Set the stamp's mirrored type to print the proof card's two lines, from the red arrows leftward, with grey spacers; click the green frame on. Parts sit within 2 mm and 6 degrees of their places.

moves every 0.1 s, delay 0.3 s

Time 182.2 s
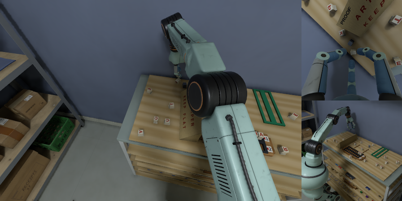C552 R541621397535593508406535500031t500477647i521512647m479512647e538562306

R493517507503480484500
R494518506504480485500
R496520504506480486500
R497522503507481486500
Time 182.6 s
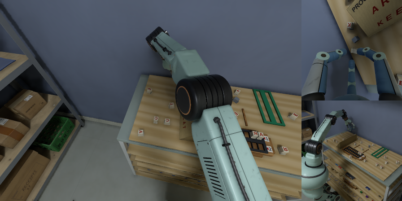C552 R537627402552583522421556474031t500477647i521512647m479512647e531564306

R497523501506484489500
R497523501504489493500
R499516500502495497500
R500507500501498499500
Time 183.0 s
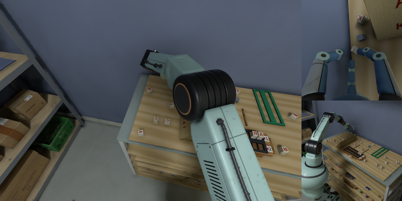C552 R536636404558568544445573460031t500477647i521512647m479512647e528558302

hold
hold
hold
R503505505500502500500t500498500i501501500m499501500
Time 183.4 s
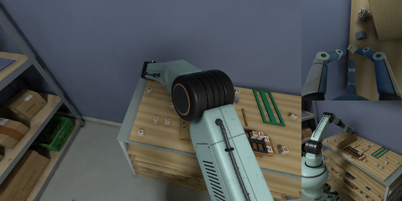C552 R535641404558564551452577458031t500477647i521512647m479512647e527558302

R507511510500503500500
R509514512499502500500
R510513511
R510511508500501500500
R508509506t500505500i495497500m505497500
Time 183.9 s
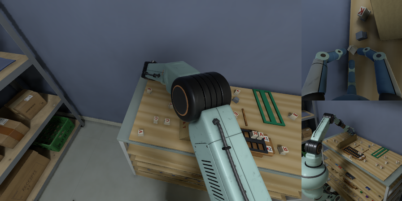C552 R537644406559564549451577459033t500475647i521512647m479512647e527562304

R504505504
Rt500505500i494497500m505497500
Rt500505500i495497499m505497499
Rt500503499i496497498m504498498
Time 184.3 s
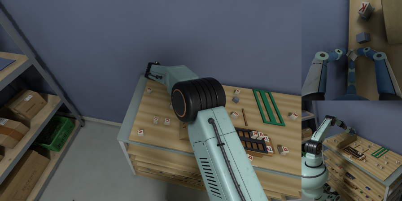C552 R541649410560565548450576459033t500476647i521512647m479512647e529568307

Rt500505498i492495496m508496496
Rt500508496i488493494m512494494
Ri488494494m511494494
Ri489495494m510494495
